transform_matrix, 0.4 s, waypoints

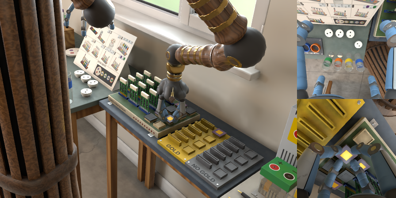R 511 -177 30, 0 0 -100, 31 95 0, 36, tips 0 -29 179, 28 0 179, 0 27 179, -27 0 179. L 597 346 297, 3 2 -100, 49 -87 0, 195, tips 0 110 179, 110 0 179, 0 -110 179, -110 0 179. Base. Camera -545 -709 791, 74 45 -50, 55 -84 5
right matrix: -0.949 0.314 0.000 0.511 0.314 0.949 0.001 -0.177 0.000 0.001 -1.000 0.030; gripper: 0.036; thumb: 0.000 -0.029 0.179; index: 0.028 0.000 0.179; middle: 0.000 0.027 0.179; ring: -0.027 0.000 0.179
left matrix: 0.873 0.487 0.030 0.597 0.486 -0.874 0.017 0.346 0.035 0.000 -0.999 0.297; gripper: 0.195; thumb: 0.000 0.110 0.179; index: 0.110 0.000 0.179; middle: 0.000 -0.110 0.179; ring: -0.110 0.000 0.179
base: 0.000 0.000 0.000

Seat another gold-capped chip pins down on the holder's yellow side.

right matrix: -0.949 0.314 -0.003 0.511 0.314 0.949 -0.003 -0.176 0.002 -0.004 -1.000 0.029; gripper: 0.011; thumb: 0.000 -0.017 0.174; index: 0.012 0.000 0.172; middle: 0.001 0.011 0.171; ring: -0.012 0.000 0.171
left matrix: 0.873 0.487 0.031 0.597 0.487 -0.873 0.015 0.347 0.034 0.002 -0.999 0.297
